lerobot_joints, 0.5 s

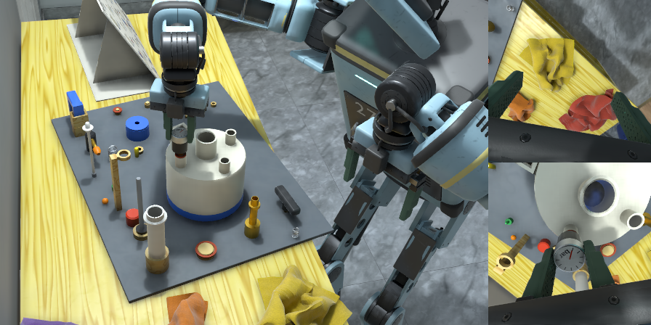R joints 131 54 -97 107 -78 94 -164, 474 -277 1048, 0 -1 -100, -61 79 -1, 35. L joints 125 37 -66 112 111 -114 81, 400 162 1162, 0 0 -100, 0 100 0, 110. Torso joints 433. Base. Camera 1127 541 1911, -54 -52 -67, -73 68 6
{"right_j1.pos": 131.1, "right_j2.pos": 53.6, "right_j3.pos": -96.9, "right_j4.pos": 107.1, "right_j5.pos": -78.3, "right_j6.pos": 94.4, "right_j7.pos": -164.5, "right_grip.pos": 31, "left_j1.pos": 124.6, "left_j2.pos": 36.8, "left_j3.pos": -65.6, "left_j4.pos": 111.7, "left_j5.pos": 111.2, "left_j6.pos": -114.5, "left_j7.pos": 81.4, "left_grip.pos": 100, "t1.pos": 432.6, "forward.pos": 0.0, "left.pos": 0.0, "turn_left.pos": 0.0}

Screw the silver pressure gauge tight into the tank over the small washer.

{"right_j1.pos": 129.9, "right_j2.pos": 53.9, "right_j3.pos": -97.2, "right_j4.pos": 107.8, "right_j5.pos": -79.4, "right_j6.pos": 93.2, "right_j7.pos": -164.1, "right_grip.pos": 0, "left_j1.pos": 124.6, "left_j2.pos": 36.8, "left_j3.pos": -65.6, "left_j4.pos": 111.7, "left_j5.pos": 111.2, "left_j6.pos": -114.5, "left_j7.pos": 81.4, "left_grip.pos": 100, "t1.pos": 432.6, "forward.pos": -0.1, "left.pos": -0.1, "turn_left.pos": 0.0}
